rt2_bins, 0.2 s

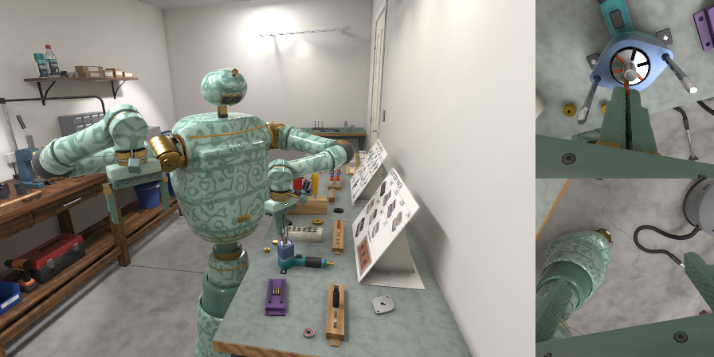R 328 -413 325, 0 0 -100, 0 -100 0, 110. L 334 27 119, -1 -1 -100, 11 -99 0, 2. Base. Camera 1080 -610 613, -75 59 -29, 63 78 -4

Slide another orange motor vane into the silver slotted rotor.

0 128 128 128 128 128 128 0 128 128 117 128 128 128 255 128 128 128
